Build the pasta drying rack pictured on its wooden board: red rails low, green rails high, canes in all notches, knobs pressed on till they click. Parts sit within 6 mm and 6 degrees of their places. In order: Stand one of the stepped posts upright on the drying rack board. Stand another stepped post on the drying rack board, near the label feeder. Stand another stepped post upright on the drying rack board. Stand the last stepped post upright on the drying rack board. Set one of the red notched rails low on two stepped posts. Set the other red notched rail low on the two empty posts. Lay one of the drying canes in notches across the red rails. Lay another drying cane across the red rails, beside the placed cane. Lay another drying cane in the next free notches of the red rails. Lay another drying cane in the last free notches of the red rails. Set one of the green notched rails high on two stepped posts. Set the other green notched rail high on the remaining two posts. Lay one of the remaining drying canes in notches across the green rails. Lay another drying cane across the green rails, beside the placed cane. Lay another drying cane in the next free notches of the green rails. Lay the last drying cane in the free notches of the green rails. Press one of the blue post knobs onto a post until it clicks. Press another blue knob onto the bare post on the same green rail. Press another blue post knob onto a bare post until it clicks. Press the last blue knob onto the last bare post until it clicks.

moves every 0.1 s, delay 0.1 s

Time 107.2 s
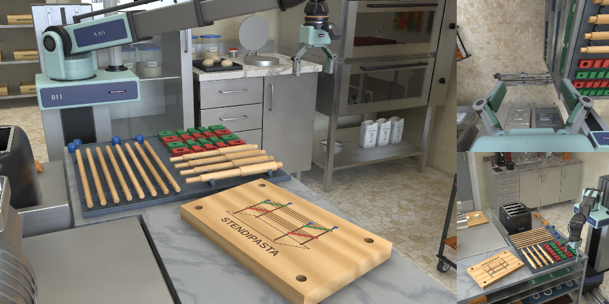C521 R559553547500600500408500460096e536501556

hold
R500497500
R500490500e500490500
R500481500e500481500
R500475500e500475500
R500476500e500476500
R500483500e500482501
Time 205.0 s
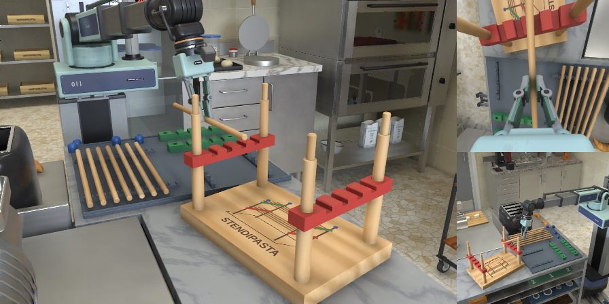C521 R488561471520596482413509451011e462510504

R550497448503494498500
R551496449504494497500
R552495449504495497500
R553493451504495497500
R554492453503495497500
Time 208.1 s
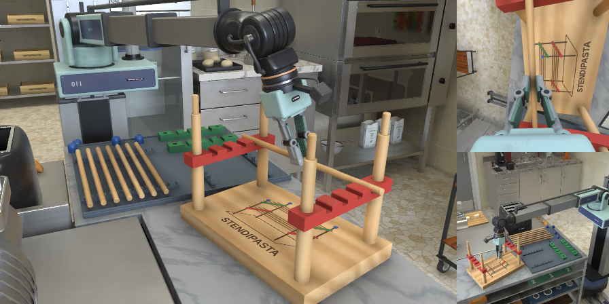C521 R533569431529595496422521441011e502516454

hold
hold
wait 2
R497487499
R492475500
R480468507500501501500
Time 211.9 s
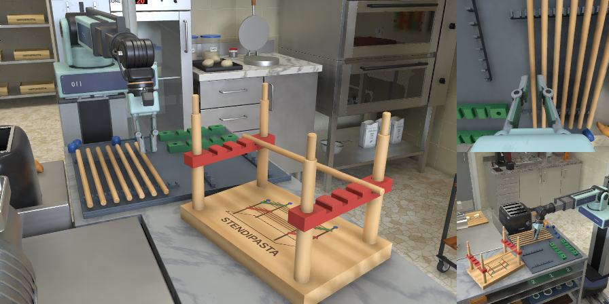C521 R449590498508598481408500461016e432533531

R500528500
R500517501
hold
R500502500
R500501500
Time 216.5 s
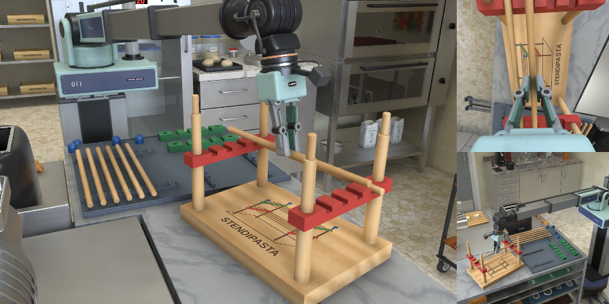C521 R526563426513598483421500439011e504509456

R500513500
R500518500
R500517499
R500511500
hold
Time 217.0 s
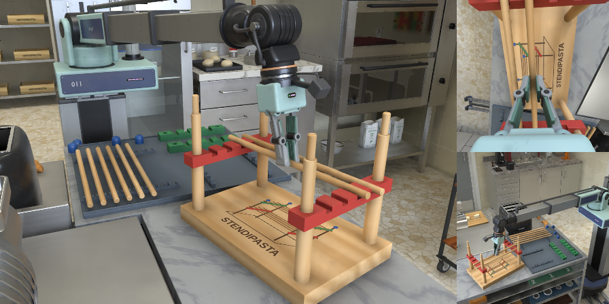C521 R526568426513598484421500439011e504514455

hold
hold
R500501500
hold
hold
R500501500500500500510
R500501500500500500505
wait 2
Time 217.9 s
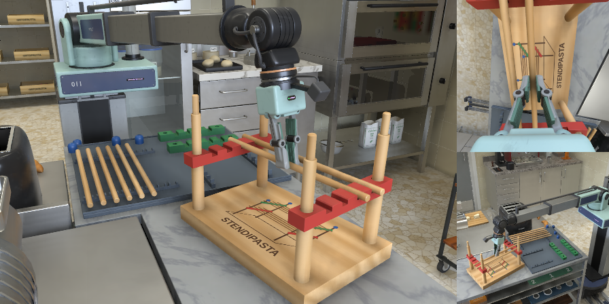C521 R526569426513598484421500439017e504515456

hold
hold
hold
hold
hold
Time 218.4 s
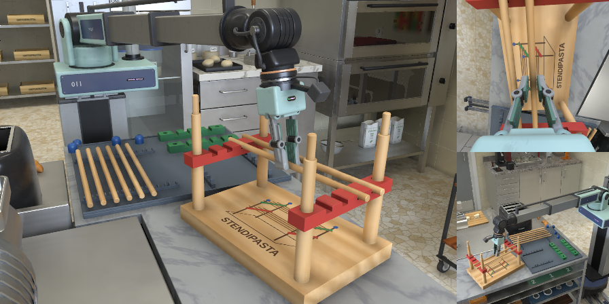C521 R526569426513598484421500439016e504515456

hold
R499487501
R496474503
R486468512500501500500
R473472522500502500500
R461486533500503500500
R452497540500504500500
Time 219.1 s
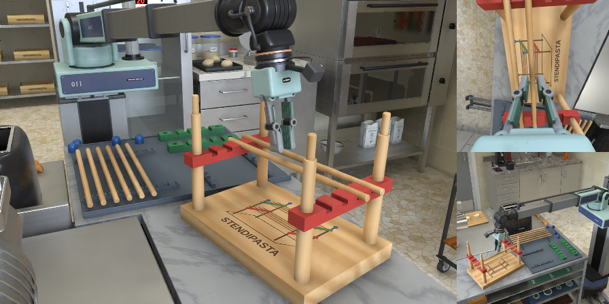C521 R523560429513598484420500440016e501507459

R450505542500504500500
R450508542500504500500
R453509540500504500500
R455509538501504500500
R455509537501504500500
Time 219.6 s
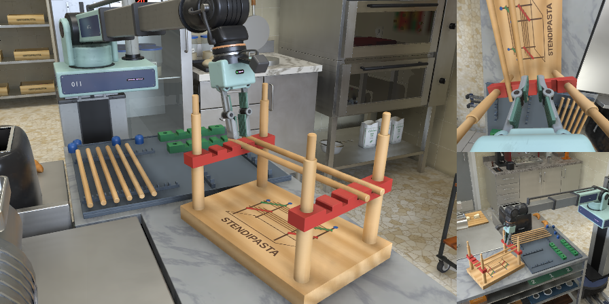C521 R503561446512598483417500444016e482508476

R454510538501504500500
R452513540500505501500
R450516542500505501500
R449520542500505501500
R448522542500505500500
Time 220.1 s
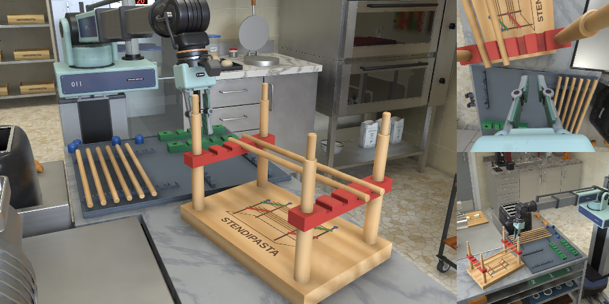C521 R483566462511598482413500450016e464513493

R448523542500504500500
R448522543500504500500
R448520543500504500500
R447519543500505501500
R449521542500505501500
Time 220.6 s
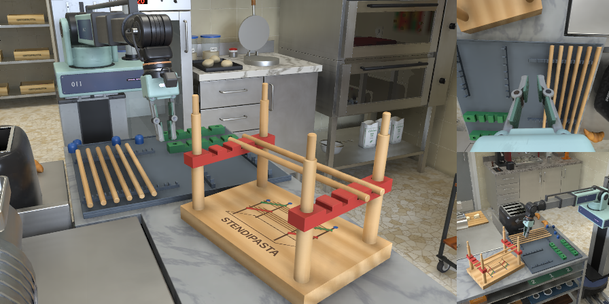C521 R462575480510598482410500455016e444521512

R452524540500505501500
R463528530
R476530520500502500500
R488523510
R495513504
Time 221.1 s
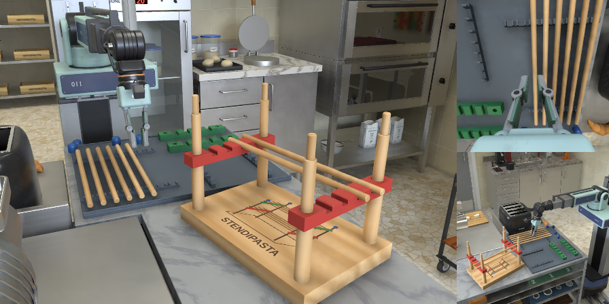C521 R444585494508598481408500461016e429530528

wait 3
R500500500
hold
hold
R500513500
R500525500500501500500
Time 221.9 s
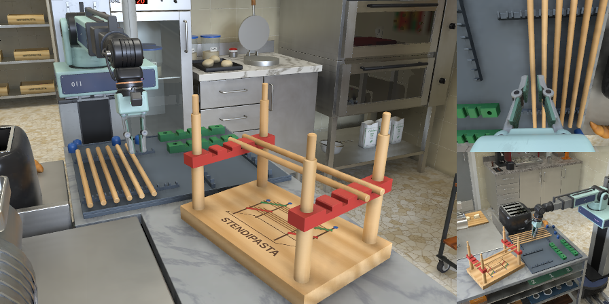C521 R443588495508598481408500461016e427532529

R500532500
R500528500
R500517500
R500508500
hold
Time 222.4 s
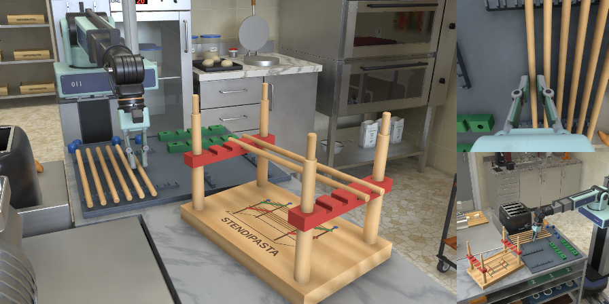C521 R443599495508598481408500462016e427541529

hold
hold
hold
hold
R500500500500500500484
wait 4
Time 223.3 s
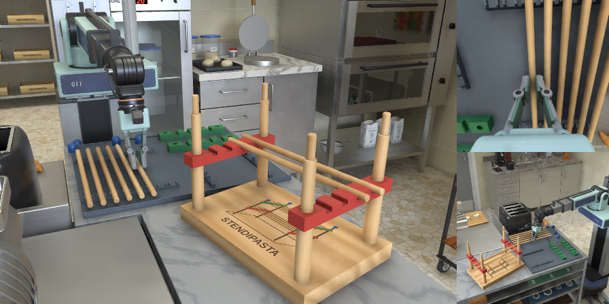C521 R443599495508598481408500462011e427541529

hold
R500486500
R501470499
R506453498499499500500
R514444495498499499500
R527444490497497499500
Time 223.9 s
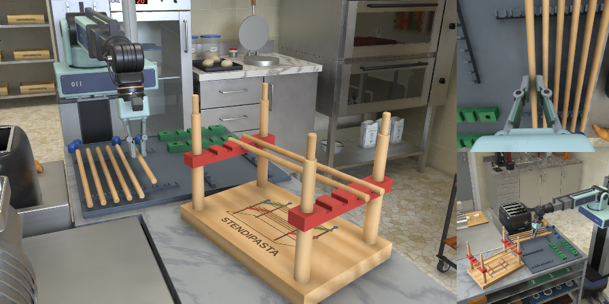C521 R444589495508598480408500461011e428535528

R537448484497496499500
R546455478497495499500
R550460474497494499500
R549468472498494499500
R546474471499494499500
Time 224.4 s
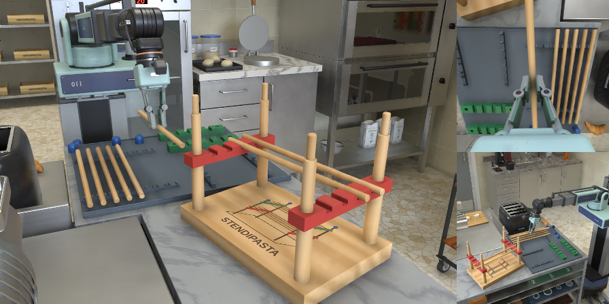C521 R460569487510597477410499456011e440518523

R544481467500495500500
R543485463500496500500
R543491457501496501500
R543495453501496501500
R542497451501496500500
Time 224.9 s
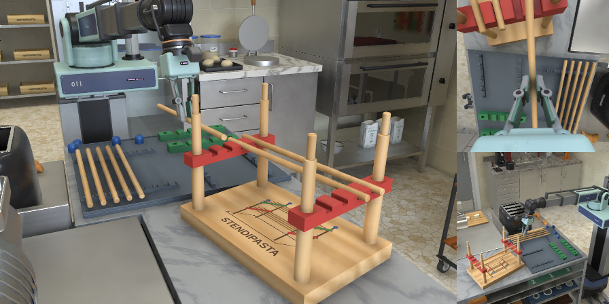C521 R478562472511597478414499450011e456510508

R541498451501496500500
R539498451501497500500
R538497450501497501500
R538496449501497501500
R539493449501496500500
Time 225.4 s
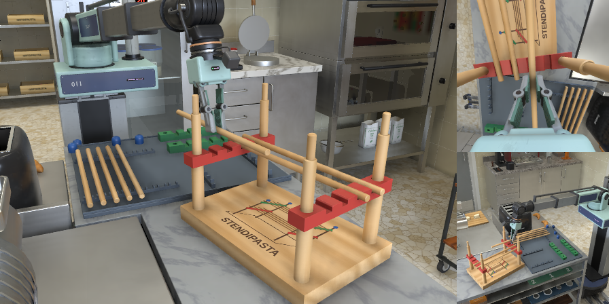C521 R495561452512597481416499445011e473509486

R540492448501496500500
R542491447501496500500
R542494447501496500500
R540499449501497500500
R532509460501497500500
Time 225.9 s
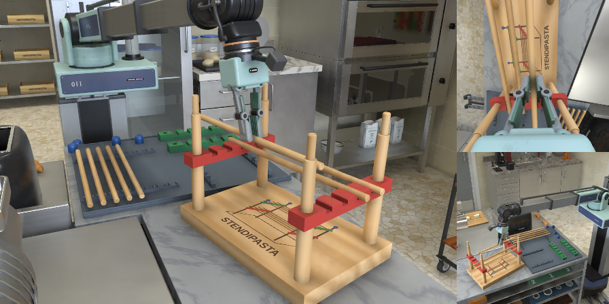C521 R512558430512598483419500441011e489505463

R522517472
R511516486
R504510494
hold
hold
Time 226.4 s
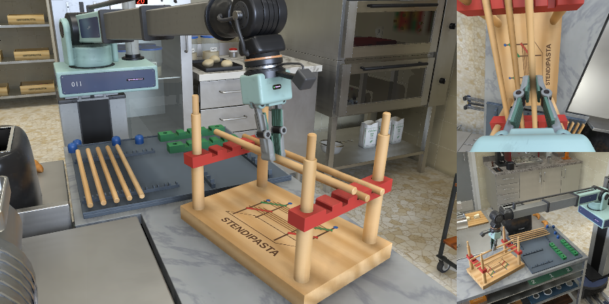C521 R519563421512598484421500439011e498509451

R500500500
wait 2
R500506500
R500512500499501500500
R500516500
R500516500
R500511500
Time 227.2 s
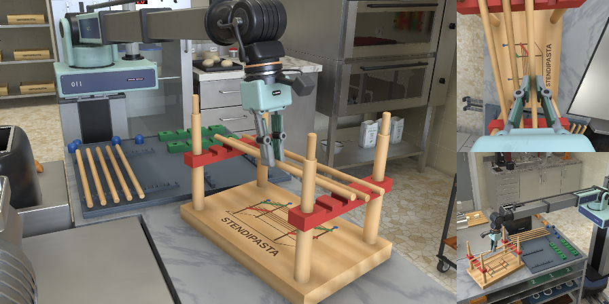C521 R519566421512598483420500440011e498512451

hold
hold
hold
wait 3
R500500500500500500510
R500500500500500500505
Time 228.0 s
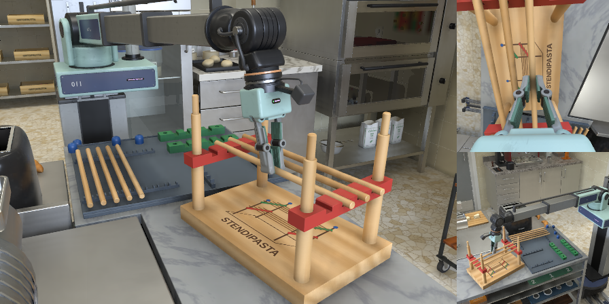C521 R519569421512598483420500440011e498515451

hold
hold
hold
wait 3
R499487501
R496474505
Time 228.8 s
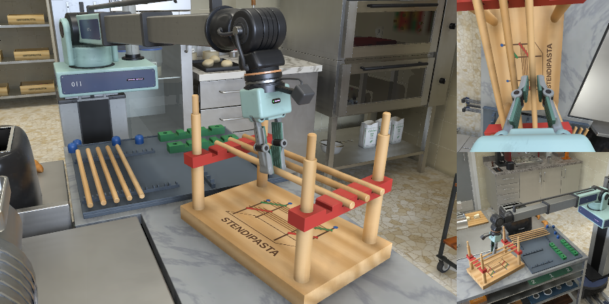C521 R519568421512598483420500440016e498515451

R486467517500501500500
R474470530499502500500
R463483542499503500500
R457494548499503500500
R456502549499503500500
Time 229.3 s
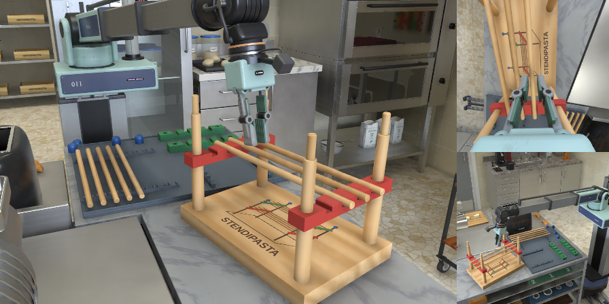C521 R510558431512598482419499441016e492506459

R457507547500503500500
R459509543500503500500
R459510540500503500500
R459511538500504501500
R456513538500504501500
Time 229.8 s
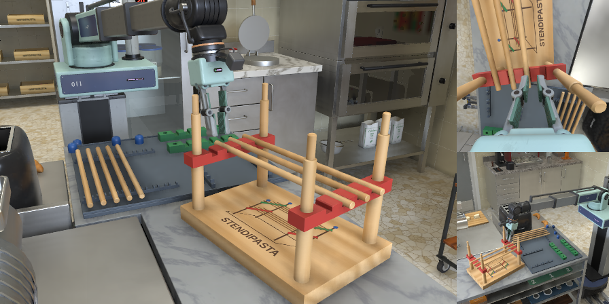C521 R493561449511597481416499445016e475508479

R453516539501504501500
R449520540501505500500
R447524540501505500500
R446528539501505500500
R446529538501505500500
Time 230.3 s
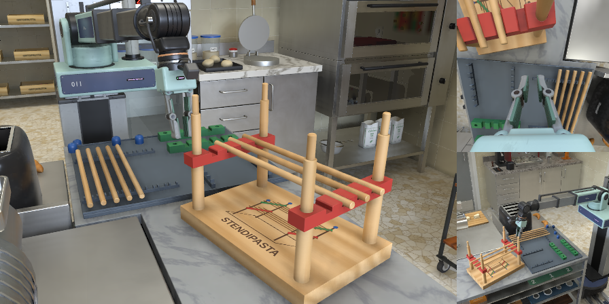C521 R473569465510598481413499451016e457515496

R445527539501505500500
R446522541501505500500
R445518542501505500500
R446516542501505500500
R449518540500505500500
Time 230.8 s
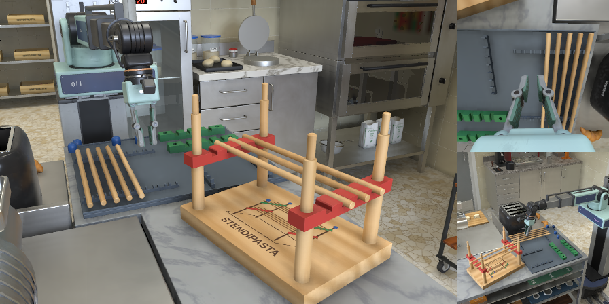C521 R450579482509598481410500457016e436524513

R460524532500504500500
R474528521
R487522511
hold
hold
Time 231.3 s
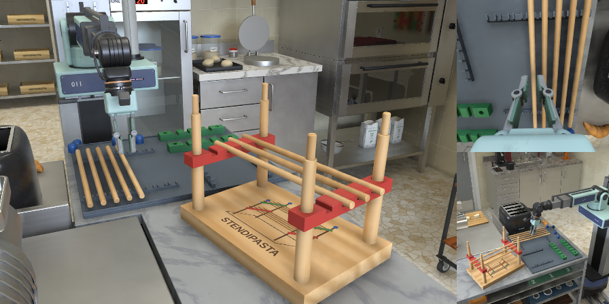C521 R437588493508598481408500461016e422532526

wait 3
R500500500
hold
hold
R500513500
R500525500500501500500
R500532499
R500528499
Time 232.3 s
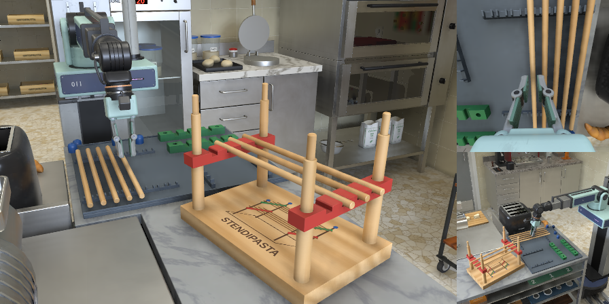C521 R437592493508598481408500461016e422535527

R500518500
hold
hold
hold
hold
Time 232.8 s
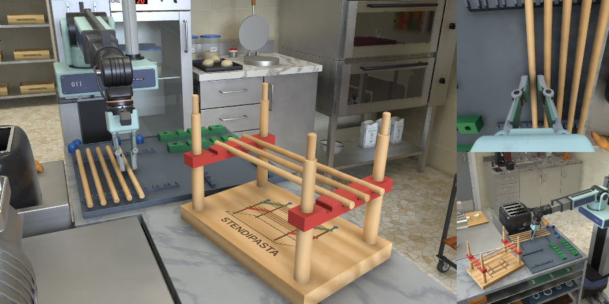C521 R437599493508598481408500462016e422541526

hold
hold
R500500500500500500484
hold
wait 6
R500485500
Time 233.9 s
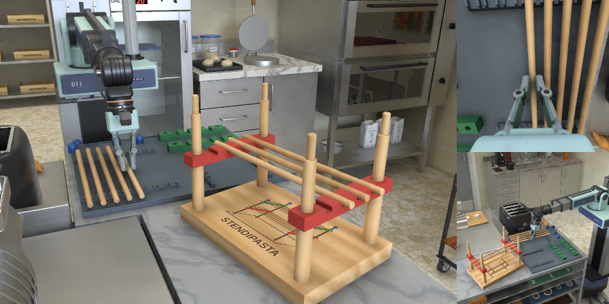C521 R437599493508598481408500462011e422541527

R501469499
R508452495500498501500
R518445491499496502500
R532446486498494504500
R543450484498492505500
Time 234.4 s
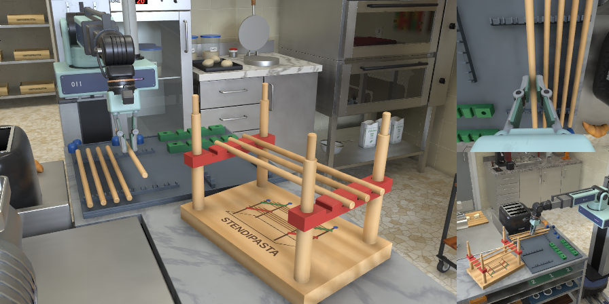C521 R440584491507598480409499459011e424531525

R550453485497492505500
R553456485497492504500
R552462483497494503500
R550469478498494503500
R547478471498495502500
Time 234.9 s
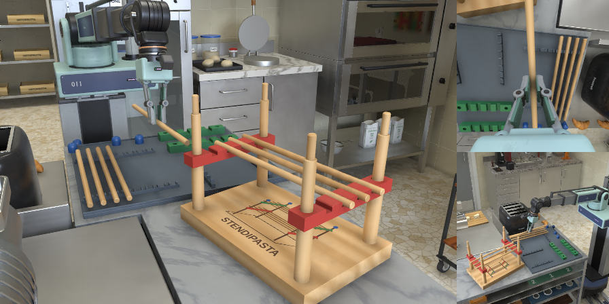C521 R460566484503597477414491450011e444514519

R545484465499495502500
R544489458499496502500
R545491452499495502500
R546493447498495502500
R545495445498495502500
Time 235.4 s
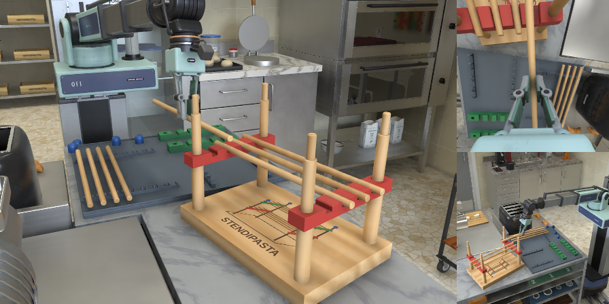C521 R479559468501597476418487445011e463508505

R543496443498496501500
R542496443498496501500
R539496444498497502500
R537496445
R536496443499498502500
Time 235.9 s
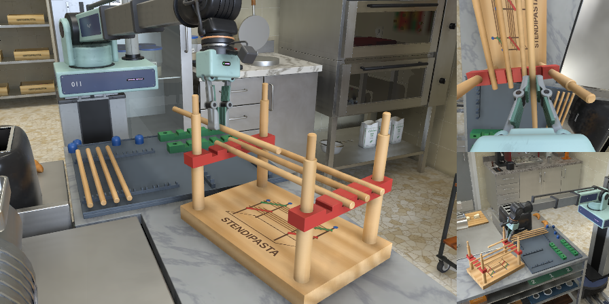C521 R496557445500596474421484440011e481506482

R535496441499499502500
R533499440498499502500
R529504444498500502500
R521514456498500502500
R513521470
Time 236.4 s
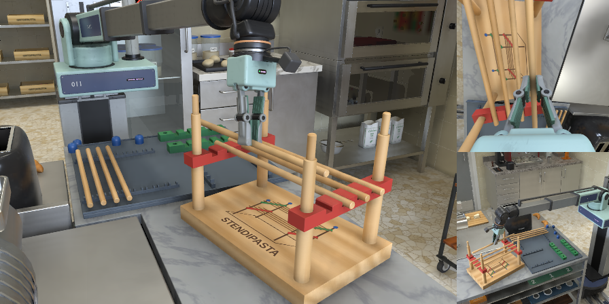C521 R510557421498596472423481440011e496505459

R506519485499501501500
hold
hold
hold
hold
hold
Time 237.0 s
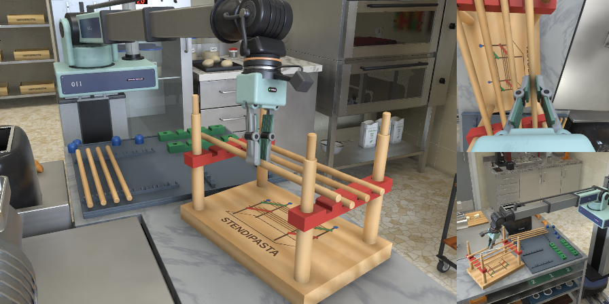C521 R512563415496596471422479441011e501511452

hold
R500506500
R500512500
R500517500
R500516500
R500511500
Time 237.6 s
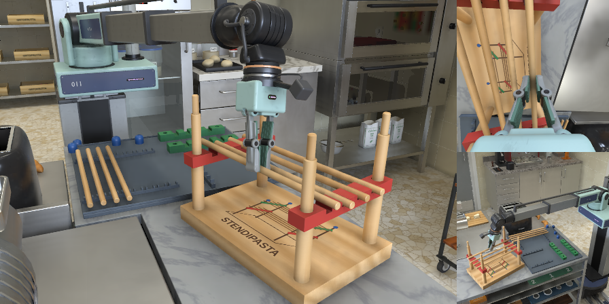C521 R512567415496596471422479441011e501513452

hold
hold
R500501500
hold
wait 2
R500500500500500500519
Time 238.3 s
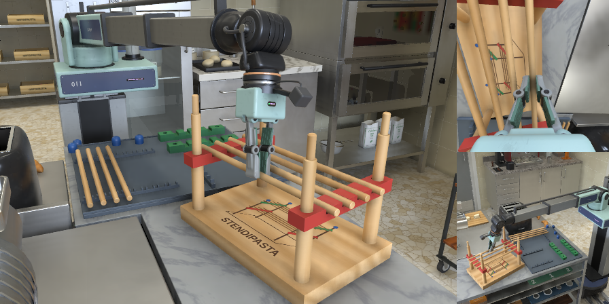C521 R512569415496596471422479441011e500516453

hold
hold
hold
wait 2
R502489502
R503477507
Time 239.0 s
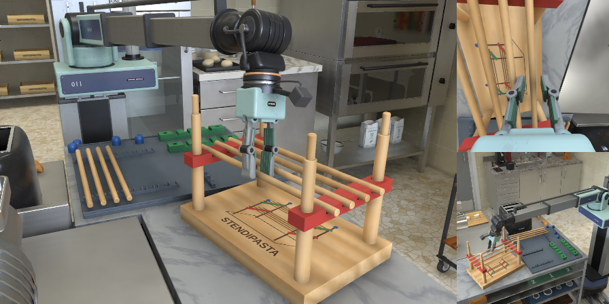C521 R512569415496596471422479441030e500516453

R500469520499500499500
R494470534497500498500
R487479549496501496500
R482489559495501496500
R480498564494502495500
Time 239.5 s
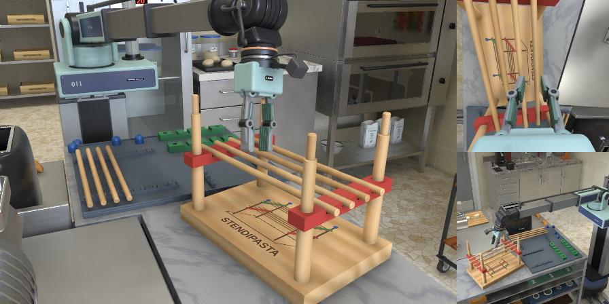C521 R511559425498595469422479441030e498508463

R480503566494502495500
R482506565494502495500
R484507562494502495500
R486508559495502495500
R489509558495502495500
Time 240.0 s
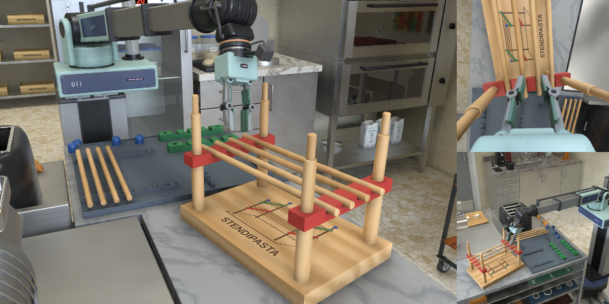C521 R504560451504592461419480445030e486510493

R492510560495502495500
R494512563494503494500
R495514566494503493500
R497516568494503493500
R499517568494503492500
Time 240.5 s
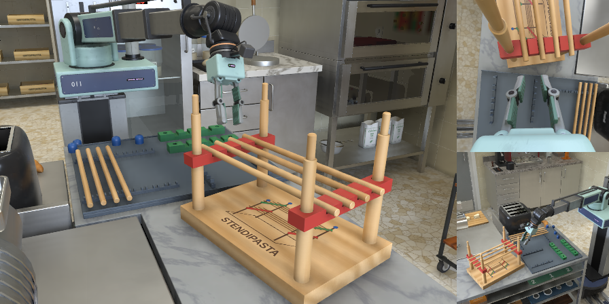C521 R500564477509588453415482450030e478516522

R500517568493503492500
R501518568494503492500
R501518568494503492500
R501516568494503492500
R501515569494503491500
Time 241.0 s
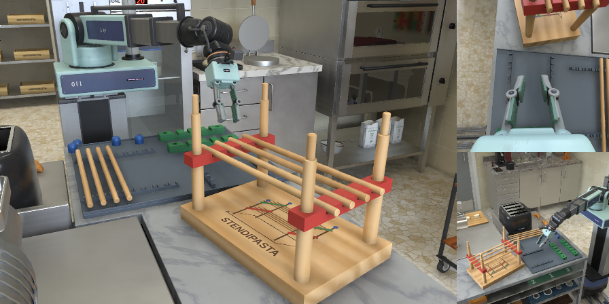C521 R500571505517581444411487455030e472526553

R500513569495502491500
R501513569495502491500
R500516567495502491500
R501520563495502491500
R500527550496502493500
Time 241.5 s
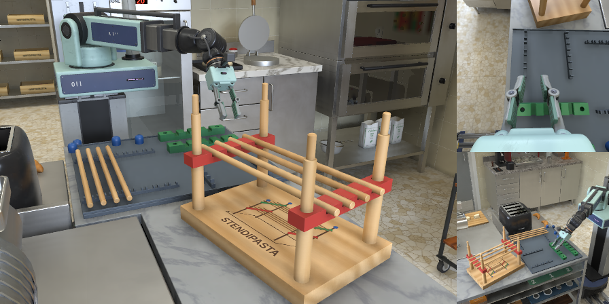C521 R501577533524574437409495459030e466534582

R500529533
R500523517
hold
hold
hold
